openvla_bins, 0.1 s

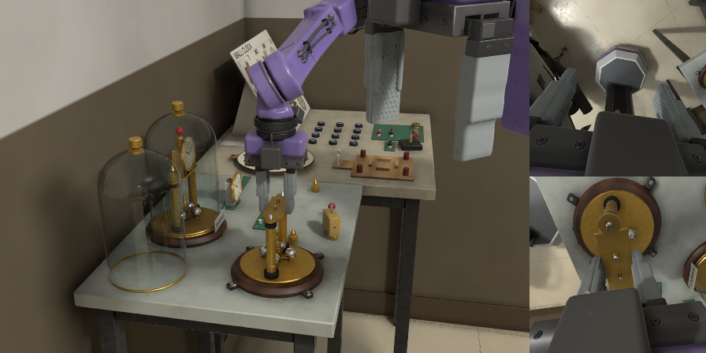R 20 46 1006, 2 93 37, -98 -7 21, 33. L 123 -42 464, 2 93 37, -44 -33 84, 94. Base. Camera 551, -2 -93 -37

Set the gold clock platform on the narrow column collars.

128 128 128 128 128 128 131 128 128 128 128 128 128 255 128 128 128
